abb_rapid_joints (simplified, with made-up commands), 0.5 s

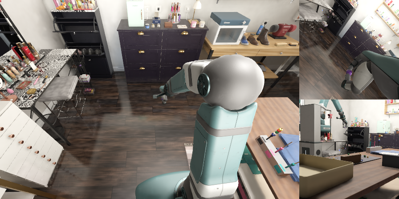R joints 1 15 123 5 0, 561 2 1082, 0 0 -100, 100 -3 0, 5, tips 17 30 105, 18 56 108, 7 44 67. Torso joints 725. Base. Head -8 47. Camera 18 162 1677, 68 -10 -73, -14 -99 0
MoveAbsJ [1.5,14.6,123.2,5.0,0.0], v10, fine, tool0;
g_MoveTo 5.4;
Set_thumb [17.2,29.8,105.4];
Set_index [18.5,56.3,108.0];
Set_middle [6.6,44.2,67.1];
Set_torso [725.0];
Set_base [0.0,0.0,0.0];
Set_head [-8.0,46.5];

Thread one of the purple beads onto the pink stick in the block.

MoveAbsJ [1.5,14.8,123.1,5.0,0.0], v300, fine, tool0;
g_MoveTo 2.6;
Set_thumb [16.9,30.6,104.7];
Set_index [18.4,53.0,106.3];
Set_middle [6.6,44.2,67.2];
Set_base [-145.2,4.0,-3.2];
